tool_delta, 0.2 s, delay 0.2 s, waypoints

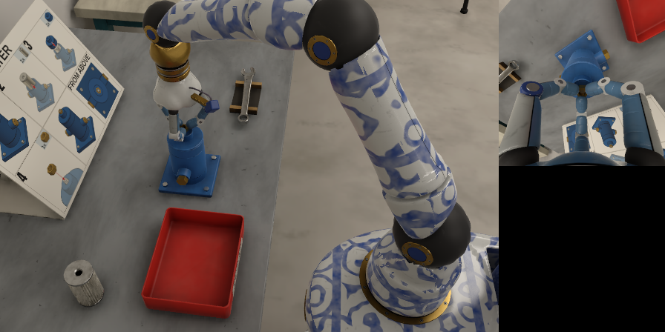R -136 714 708, 2 100 1, -93 2 -37, 12, tips 0 -14 132, 13 7 132, -12 6 132. Base. Camera 861, 0 76 65, 100 0 0

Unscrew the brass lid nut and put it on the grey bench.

R500500502500500393488t500507496i490494492m510495492 B500500500
